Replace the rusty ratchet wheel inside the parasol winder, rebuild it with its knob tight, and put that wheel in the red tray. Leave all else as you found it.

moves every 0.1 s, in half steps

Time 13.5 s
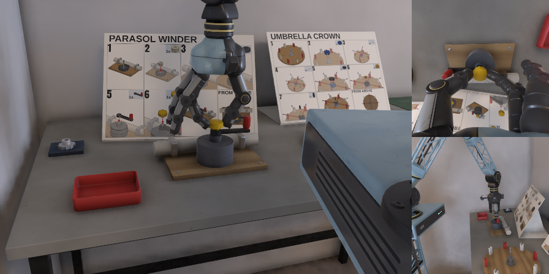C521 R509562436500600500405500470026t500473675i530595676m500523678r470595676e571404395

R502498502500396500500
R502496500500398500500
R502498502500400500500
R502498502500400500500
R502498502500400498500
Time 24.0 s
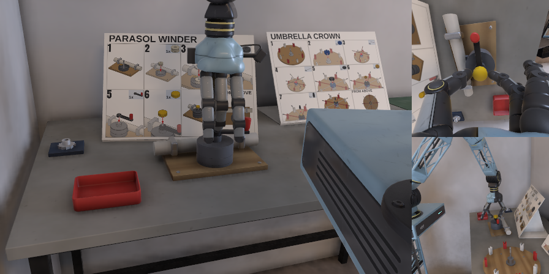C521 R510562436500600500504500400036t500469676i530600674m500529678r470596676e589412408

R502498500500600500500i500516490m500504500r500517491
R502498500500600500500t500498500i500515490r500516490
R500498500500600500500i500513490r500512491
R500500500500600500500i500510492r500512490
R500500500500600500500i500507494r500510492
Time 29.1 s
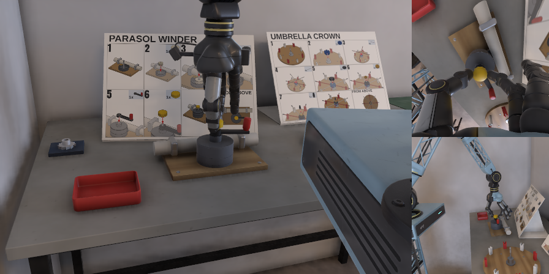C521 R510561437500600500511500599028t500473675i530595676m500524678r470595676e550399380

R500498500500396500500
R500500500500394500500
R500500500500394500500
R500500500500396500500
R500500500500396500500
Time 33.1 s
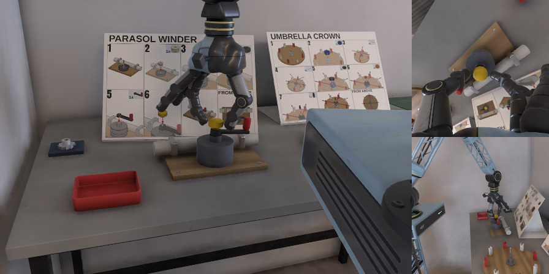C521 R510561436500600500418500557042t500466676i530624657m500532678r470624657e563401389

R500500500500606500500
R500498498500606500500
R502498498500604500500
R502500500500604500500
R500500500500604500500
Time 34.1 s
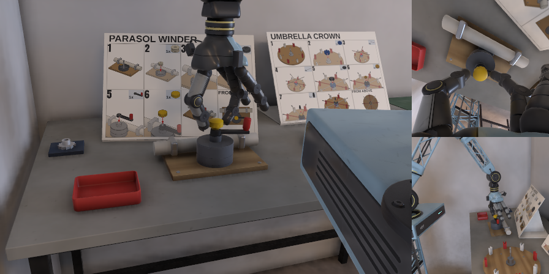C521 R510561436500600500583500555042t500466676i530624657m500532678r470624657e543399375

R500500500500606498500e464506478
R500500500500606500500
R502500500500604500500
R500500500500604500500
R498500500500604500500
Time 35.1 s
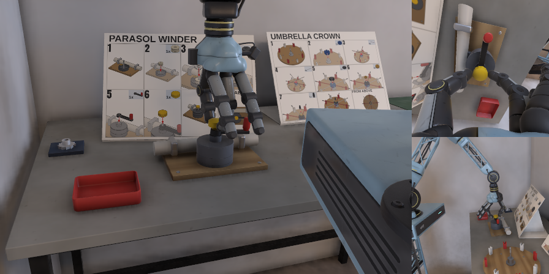C521 R510561436500600500540500409031t500471676i530624657m500526678r470624657e524404362

Rt500505500m500495500
R500500500t500501499m500497499
Rt500504498i500497503m500491497r500497503
Rt500508497i500494505m500486495r500493506
R500500500500492500500t500509497i500493506m500485495r500493506
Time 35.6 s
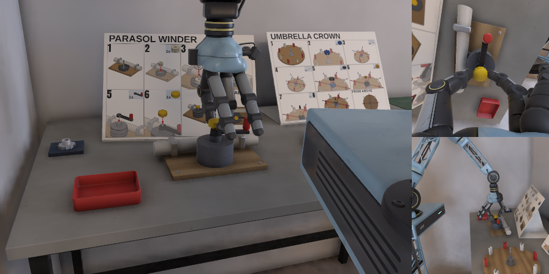C521 R510561436500600500541500409028t500473675i530620660m500524678r470620661e524404362

R500498500500456500500t500509497i500492506r500492506
R500498500500418500500i500492506r500492506
R500498500500398500500i500492506r500492506
R500498500500394500500i500492505r500492505
R500498500500394500500i500492505r500492505
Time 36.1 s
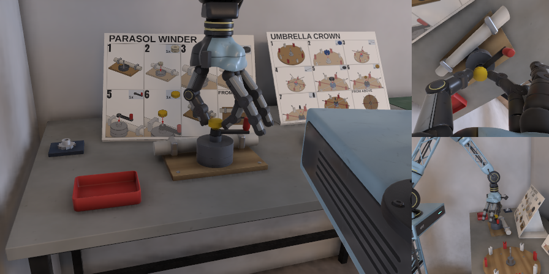C521 R510561436501600500590499456027t500473675i530610668m500524678r470610669e531402367

R500498500500394502500i500492505r500492505
R500498500500394502500i500492505r500492505
R502498500500396500500i500492504r500493503
R500498500500396500500
R500498500500396500500
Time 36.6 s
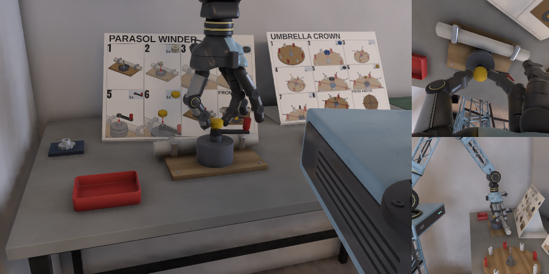C521 R510561437501600500582499558027t500473675i530597675m500524678r470598675e541400374

R500498500500394500500i500497501r500497501
R500498500500394500500
R500498500500394502500
R500498500500396502500
R500498500500396500500
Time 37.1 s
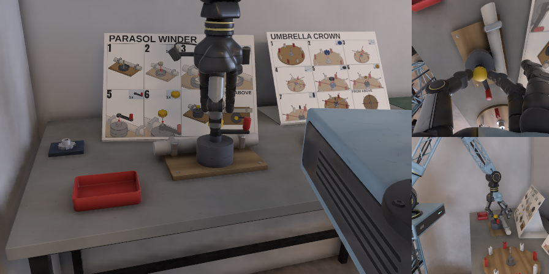C521 R510561437500600501498499600027t500473675i530595676m500524678r470595676e551399381

R500498500500394500500
R500498500500394500500
R500498500500396500500
R500498500500396500500
R500498500498394500500
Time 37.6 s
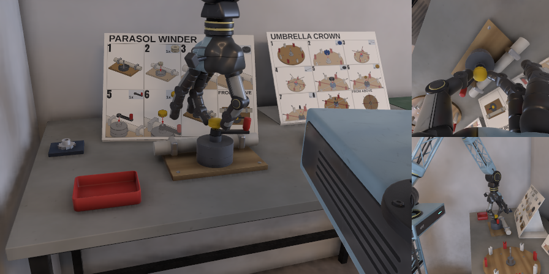C521 R510561436500600501416499554027t500473675i530595676m500524678r470595676e561400387

R500498500500394500500
R500500500500396500500
R500498500500396500500
R502498500500396500500
R502498500500398500500
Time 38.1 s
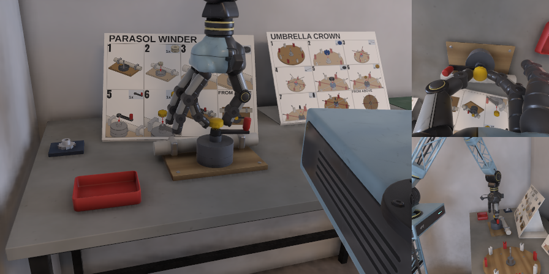C521 R510561436500600500408500462027t500473675i530595676m500524678r470595676e572403395

R500500500500400500500
R500500500500400500500e546522534
R500498500500400500500
R502498500500400500500
R500500500500398500500
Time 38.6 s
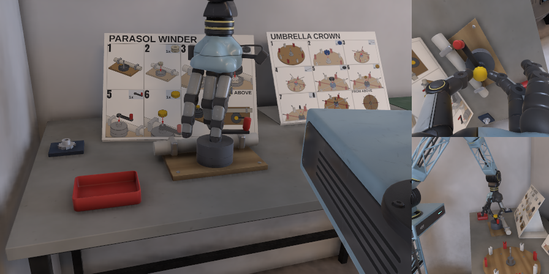C521 R510561436500600500475500403027t500473675i530595676m500524678r470595676e583409404

R500502498500400500500
R502502500500402500500
R502500500500404500500
R500500500500404500500
R500500500500406500500
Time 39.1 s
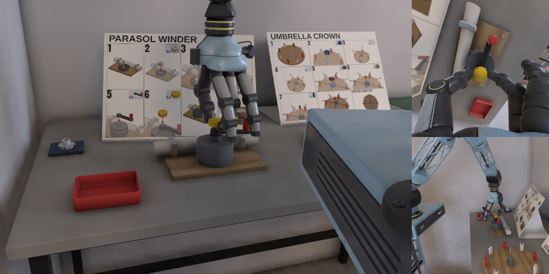C521 R510561436500600500561500421027t500473675i530595676m500524678r470595676e594417412

R500494500500436500500
R500488500500474500500
R498488498
hold
R502500500
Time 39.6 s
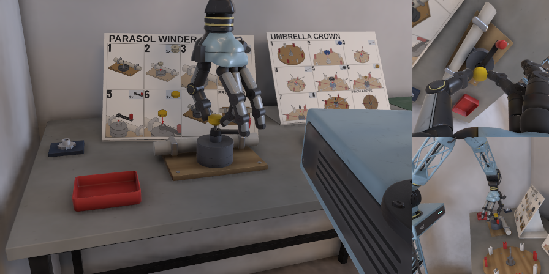C521 R510559436500600500576499435027t500473675i530595676m500524678r470595676e598419414

hold
hold
R500492500
R498484500
R481480502500516500500
R460484506500538500500
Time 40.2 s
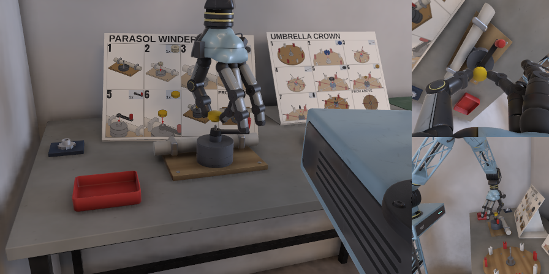C521 R509557436500600500573500431026t500473675i530595676m500523678r470595676e597417413

R432500510500560500500e436502505
R416518511500574500500e414512510
R407530513500582500500e400518509
R403532512502584500500e397518505
R403532512502586500500
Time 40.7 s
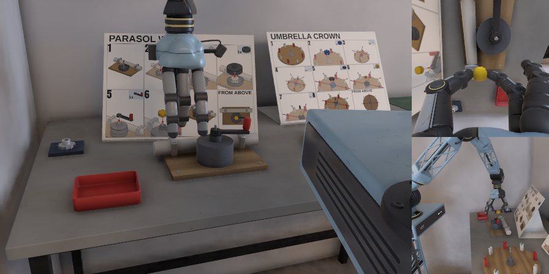C521 R487561439500600499515499401027t500473675i530595676m500523678r470595676e574421415

R403534512502588500500
R405542512502586500500
R407552513502580500500
R422560512502568502500
R441564508502552502500
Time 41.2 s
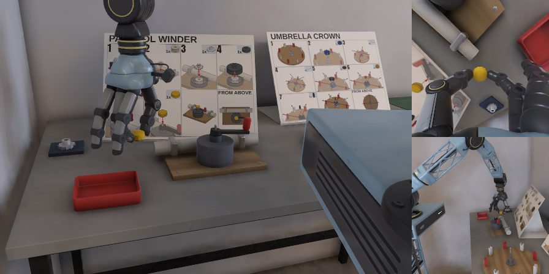C521 R463574443501600499444500417027t500473675i530595676m500523678r470595676e547431415

R464556505502534502500
R483544503502518500500t500508498
R494528501502508500500t500504499m500493498
R498512500t500500499m500500501
Rt500499500m500501500
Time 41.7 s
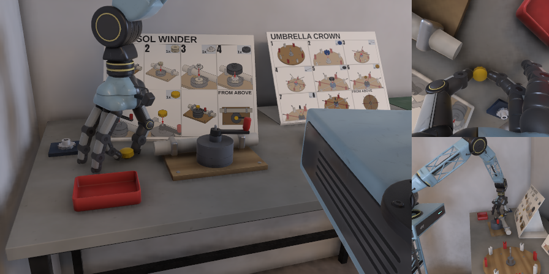C521 R457584443501600500430500429029t500472675i530595676m500524678r470595676e539438415

R502500500
Rt500499500m500500499
Rt500498500m500501500
Rt500496500m500504500
hold
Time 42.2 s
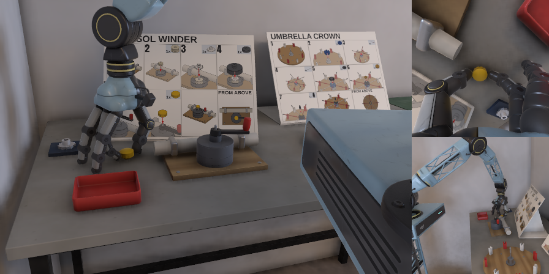C521 R458584443500600500430500429034t500470675i530595676m500527678r470595676e539437415

Rt500498500i500510495m500504500r500510495
R500494500i500517491r500516491
R500486500i500517490r500517490
R502476500i500516489r500515490
R502470500i500513490r500511492
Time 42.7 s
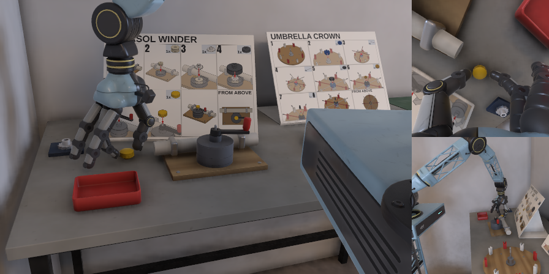C521 R458581444500600500430500429039t500468675i530613666m500530678r470613665e540436415

R508460500500506500500i500510493r500509494
R517448497498514500500i500506495r500506495
R543440499498536500500i500503498r500504496
R571442501497560497500
R594448500495578497500i500501499r500503497
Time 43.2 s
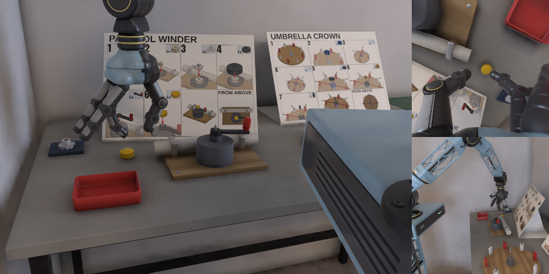C521 R466568443501600499414500449039t500468675i530625657m500530678r470619662e547424409

R600456499494584499500r500503497
R604460500494586499500r500503497
R606462500494588499500r500503497
R607466498492588500500r500507494
R609472499492588500500
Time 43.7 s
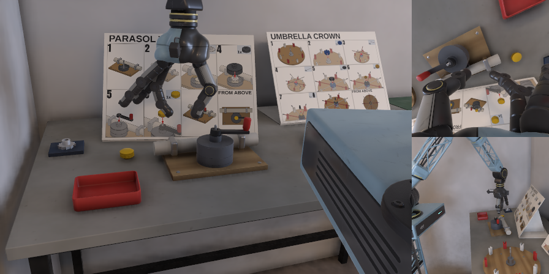C521 R493558443498600495403499526039t500468675i530625657m500530678r470618663e561407397

R611480499494590501500r500508493
R609488499495590503500r500503497
R603492497495584503500
R596494500495578503500
R576496498497562503500
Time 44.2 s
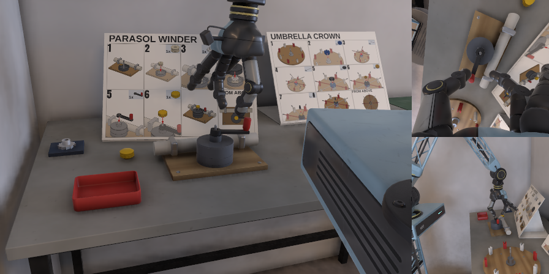C521 R521554443490599495451499587039t500468675i530625657m500530678r470625657e573397386

R556498498498544502500
R531498500498526500500
R512500501
hold
hold
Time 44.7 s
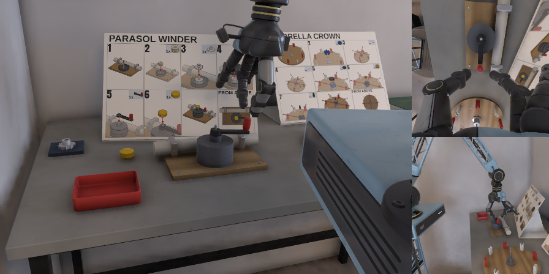C521 R529554442489599497472500596039t500468675i530625657m500530678r470625657e575395383

R498502500m500499500
R498520500500496500500t500503500m500496500
R498538502500494498500t500501500i500499501m500497499r500499501
R498546502t500505499i500496504m500491498r500496504
R498540502t500501500i500501500m500498500r500501500
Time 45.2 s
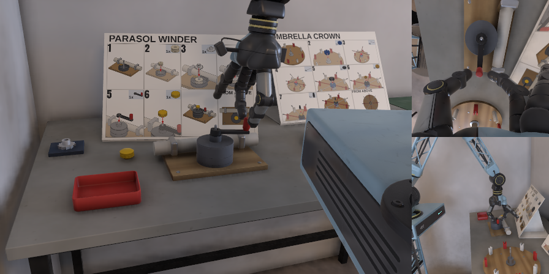C521 R528561442490599496469501595031t500470675i530623658m500524677r470623658e573398388

R500526498t500504501i500501499m500497501r500501499
R500510500t500503501m500498501
Rt500504500m500496500
Rt500505500m500495500
Rt500505500m500495500
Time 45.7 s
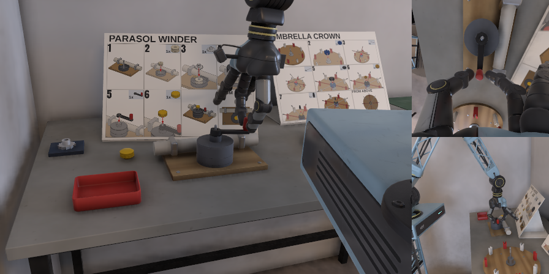C521 R528564442490599496469500595022t500475676i530622660m500520678r470622659e572400390

Rt500505500m500495500
Rt500505500m500495500
Rt500505500m500495500
Rt500501500m500499500
Rt500504498i500501499m500492497r500501499
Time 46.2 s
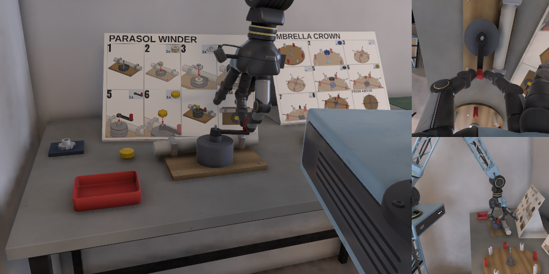C521 R528564442490599496469500595014t500479676i530622660m500517679r470622659e572400390

Rt500508496i500497502m500486493r500497502
R498496500503500495500t500511495i500493505m500483492r500493506
R496492499504500489500i500492506r500492506
R494490499505500485500t500511496i500495503r500494504
R496488499505500487500i500498501m500484493r500495503
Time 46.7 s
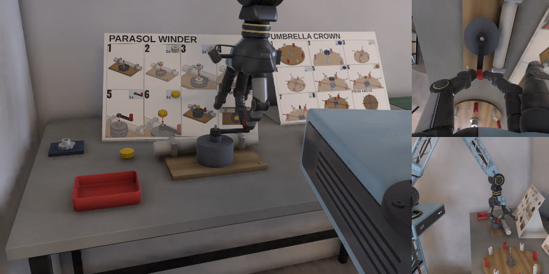C521 R527562442497600499469500595011t500480675i530607671m500515677r470611668e567399387

R498482500r500493504
R498472500501500496500i500503498r500492505
R502464500500500498500r500492505
R502462498r500493504
R522470490500494500500
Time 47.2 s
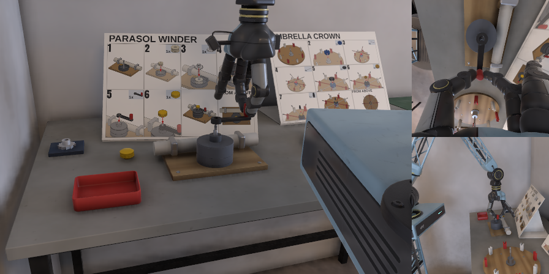C521 R528554442500600501469499595011t500480675i530605672m500515677r470600674e566395381

R544488485500488500500
R566518479500482502500
R577544474498478502500
R584558471498478502500
R586560471498478502500
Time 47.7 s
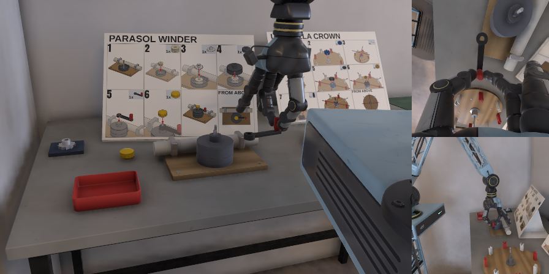C521 R546563436499600499452500588011t500480675i530605672m500515677r470599675e575394382

R586560471500478502500
R582560472500478500500
R571558474500480500500
R555552481500484500500
R535544489
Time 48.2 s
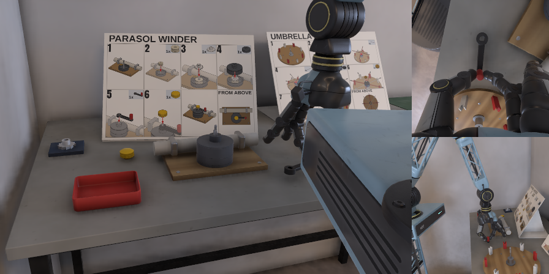C521 R565578430498600499438500578011t500480675i530605672m500515677r470599675e584400392

R515534495500496500500t500508497i500502499m500488495r500499500
R503520497t500503499i500501499m500496498
R502508498t500499500i500501500m500501500r500501500
Rr500501500
Rt500499500i500499501
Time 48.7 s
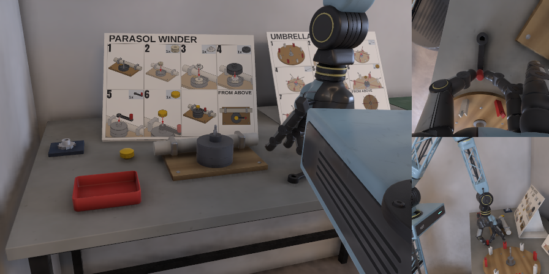C521 R566581429498600499437500578014t500479675i530606672m500517678r470599675e584402396

Rt500499500i500499501m500501500
Rt500497500i500501499m500503500r500501499
Rt500494500i500507495m500507500r500509494
Ri500512492r500515491
R500498500t500497500i500511493r500516490
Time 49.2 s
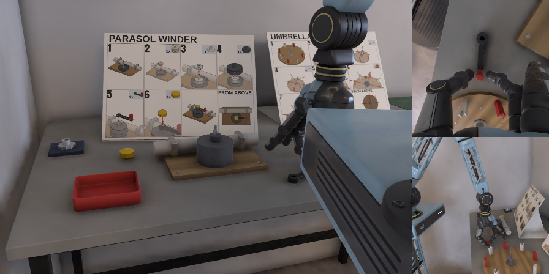C521 R566581429498600499437500578026t500474675i530610669m500523678r470611668e584403396

R500486500i500514489r500515489
R500474500
R500466498i500509492r500507494
R500466500i500506495r500504496
R500478500
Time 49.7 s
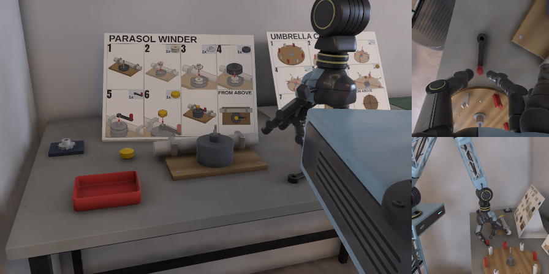C521 R565574429498600499437499578027t500473675i530624657m500524678r470623658e586398391

Rr500502498
hold
hold
Rt500500501m500501501
Rt500491504m500510503
Rt500469507m500531506
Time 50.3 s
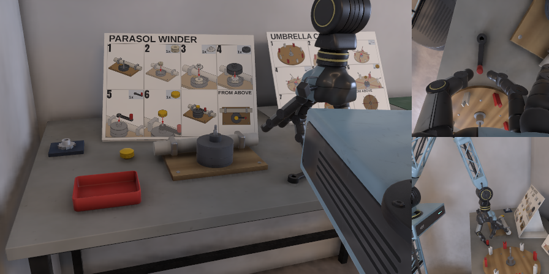C521 R565574429498600499437500578032t500472677i530625657m500527679r470625657e586398390

Rt500449504m500550503
Rt500444497m500549498
Rt500462494m500537494
Rt500479494
Rt500489496
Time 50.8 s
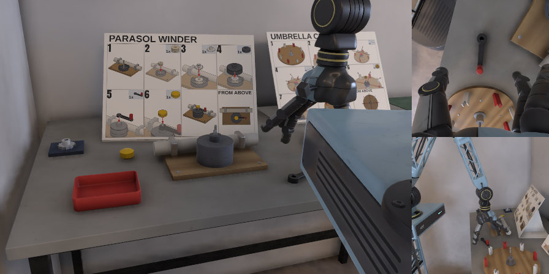C521 R565574429498600499437500578148t500414679i530625657m500585680r470625657e586398390

hold
R498498500t500499499m500499500
R489492502500492500500t500505500m500495500
R479486502500482500500t500509500m500492500
R466476505500470498500t500510499m500490499
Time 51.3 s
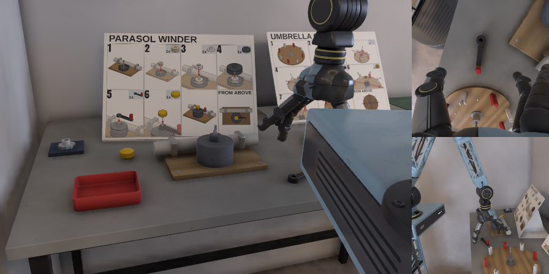C521 R563573429498600498432500574148t500413677i530625657m500584679r470625657e586397389

R452466506500460498500t500510499m500490499
R439456507500452500500t500509499m500490499
R433452508500446500500t500507500m500490500
R430452510500442500500t500507500m500495500
R427456509500440500500t500507500m500495500
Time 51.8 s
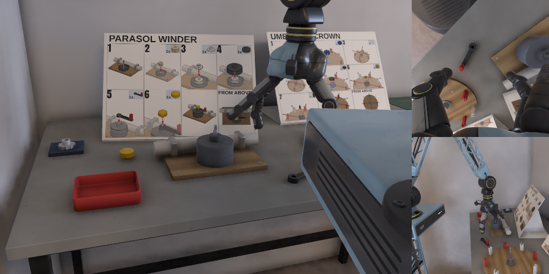C521 R548562431500600498407500537120t500425676i530625657m500569678r470625657e584394383

R425464508500438500500t500503500m500498500e503502503
R422476510502436500500t500499501i500499501m500492501r500498502
R420494511502434500500t500497499i500500499m500498500r500500501
R418512509500434500500t500502499
R420524510500436502500t500502500i500501499m500501500
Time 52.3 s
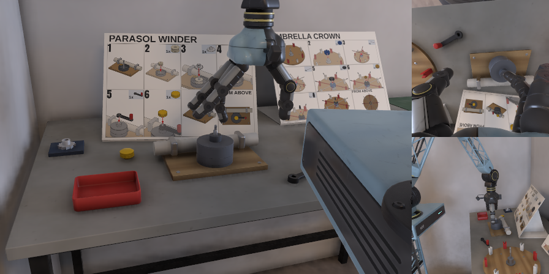C521 R527557434501600499403501477114t500427676i530622660m500564678r470625657e582397389

R426530511502438502500t500506501i500501499m500493501r500498502
R437528509502446502500t500504500i500503497m500501500r500501499
R446524505502456500500i500505496
R460518504502468500500i500505496
R473512502502478502500
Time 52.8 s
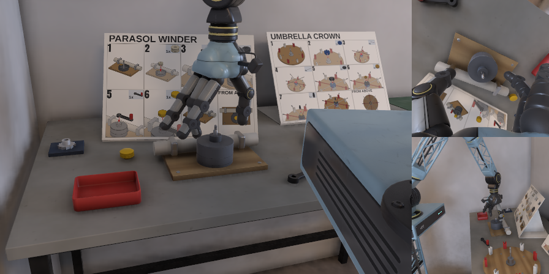C521 R511564436501600500423501437109t500433676i530624658m500565678r470623658e576406400

R485506503500488502500r500502498
hold
hold
hold
R502520498t500503500m500496500r500502498
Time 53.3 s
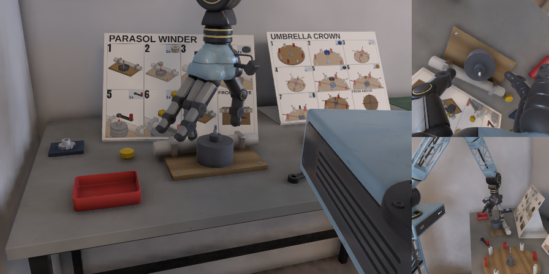C521 R509565436500600500426500432109t500433676i530623658m500565678r470623659e576408402

R502538498t500505500m500495500
R500546500m500495500
R500538500502502500500m500495500
R500524498t500502500m500495500
R500510498t500502500m500495500
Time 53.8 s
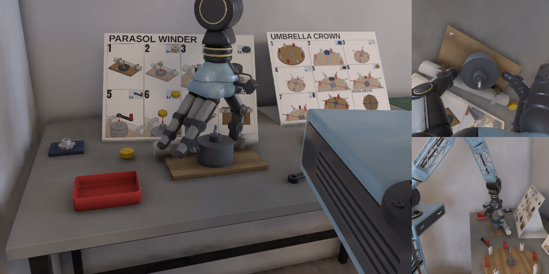C521 R509574436500600500426500433098t500437676i530623658m500558678r470622659e572412406

Rt500503500m500495500
Rt500504500m500495500
Rt500504500m500495500
Rt500504500m500495500
Rm500495500
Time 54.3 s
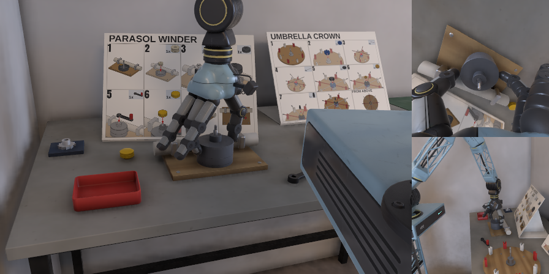C521 R509574436500600500426500433086t500441676i530623658m500551678r470622659e571412406

Rt500503500m500495500
Rt500503500m500495498
Rt500505500m500500501
Rt500505500m500501500
Rt500502500i500501499m500493500r500502498
R500496500t500504500i500499501m500485498r500499500
